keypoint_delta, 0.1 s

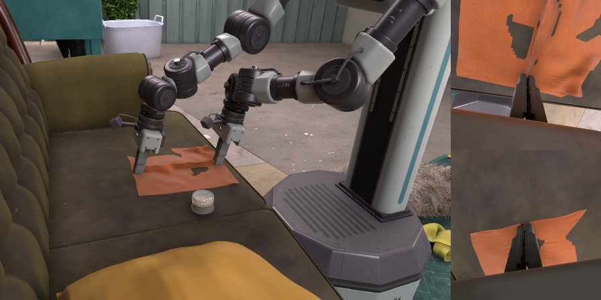R -196 512 867, -23 97 -10, -37 0 93, 3. L 10 512 944, -23 97 -9, -38 0 93, 3. Camera 926, 3 44 90, 100 -7 0

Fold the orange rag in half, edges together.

R501503501502501495498501503 L501503500497500505500500496
